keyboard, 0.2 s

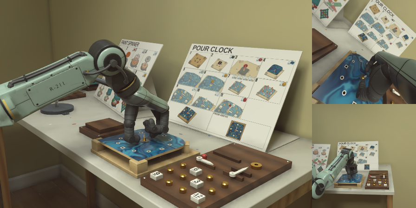R -27 307 824, 0 100 0, 76 0 64, 20, tips 22 29 129, 23 84 130, 8 53 89, -13 49 79. Camera 1164, 0 24 97, 100 0 0

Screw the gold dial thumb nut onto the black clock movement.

> d5 r10 s3
